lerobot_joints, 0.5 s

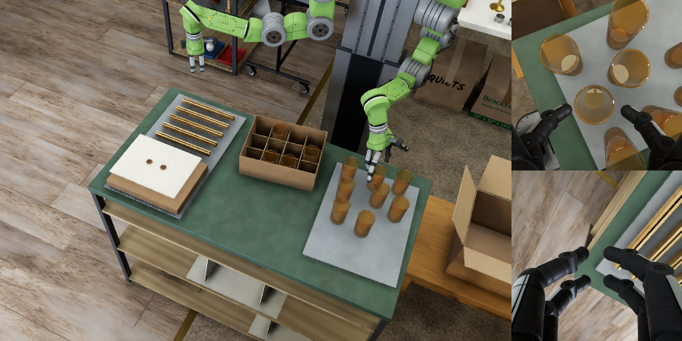R joints 66 -4 68 43 128 137 26, 268 -616 148, 0 0 -100, 81 59 0, 15, tips 19 -15 146, 18 15 147, -18 15 146, -18 -15 147. L joints -15 -40 72 78 23 -133 -147, 425 214 146, 17 39 -91, 92 -39 0, 126, tips 18 98 131, 18 -104 128, -18 -37 147, -18 38 147. Torso joints 776. Base. Camera 1588 208 1482, -56 -23 -79, -42 91 3
{"right_j1.pos": 65.9, "right_j2.pos": -3.5, "right_j3.pos": 67.5, "right_j4.pos": 43.5, "right_j5.pos": 128.0, "right_j6.pos": 137.4, "right_j7.pos": 25.9, "right_grip.pos": 12, "right_thumb_x.pos": 18.7, "right_thumb_y.pos": -15.4, "right_thumb_z.pos": 146.4, "right_index_x.pos": 18.4, "right_index_y.pos": 15.4, "right_index_z.pos": 146.8, "right_middle_x.pos": -18.4, "right_middle_y.pos": 15.2, "right_middle_z.pos": 146.2, "right_ring_x.pos": -18.4, "right_ring_y.pos": -15.2, "right_ring_z.pos": 146.7, "left_j1.pos": -14.9, "left_j2.pos": -39.8, "left_j3.pos": 72.3, "left_j4.pos": 78.0, "left_j5.pos": 23.0, "left_j6.pos": -132.6, "left_j7.pos": -147.4, "left_grip.pos": 100, "left_thumb_x.pos": 18.4, "left_thumb_y.pos": 98.2, "left_thumb_z.pos": 130.9, "left_index_x.pos": 18.4, "left_index_y.pos": -103.6, "left_index_z.pos": 128.0, "left_middle_x.pos": -18.4, "left_middle_y.pos": -37.4, "left_middle_z.pos": 146.6, "left_ring_x.pos": -18.4, "left_ring_y.pos": 37.6, "left_ring_z.pos": 146.5, "t1.pos": 775.9, "forward.pos": 0.0, "left.pos": 0.0, "turn_left.pos": 0.0}

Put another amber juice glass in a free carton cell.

{"right_j1.pos": 65.9, "right_j2.pos": -3.6, "right_j3.pos": 67.6, "right_j4.pos": 43.5, "right_j5.pos": 128.0, "right_j6.pos": 137.4, "right_j7.pos": 25.9, "right_grip.pos": 12, "right_thumb_x.pos": 18.7, "right_thumb_y.pos": -15.5, "right_thumb_z.pos": 146.4, "right_index_x.pos": 18.4, "right_index_y.pos": 15.8, "right_index_z.pos": 146.8, "right_middle_x.pos": -18.4, "right_middle_y.pos": 16.0, "right_middle_z.pos": 146.2, "right_ring_x.pos": -18.4, "right_ring_y.pos": -15.3, "right_ring_z.pos": 146.7, "left_j1.pos": -15.0, "left_j2.pos": -39.2, "left_j3.pos": 68.0, "left_j4.pos": 77.9, "left_j5.pos": 19.6, "left_j6.pos": -126.9, "left_j7.pos": -149.4, "left_grip.pos": 100, "left_thumb_x.pos": 18.4, "left_thumb_y.pos": 98.5, "left_thumb_z.pos": 130.4, "left_index_x.pos": 18.4, "left_index_y.pos": -103.6, "left_index_z.pos": 128.1, "left_middle_x.pos": -18.4, "left_middle_y.pos": -37.8, "left_middle_z.pos": 147.0, "left_ring_x.pos": -18.4, "left_ring_y.pos": 37.1, "left_ring_z.pos": 147.0, "t1.pos": 775.3, "forward.pos": -0.1, "left.pos": 0.0, "turn_left.pos": 0.0}
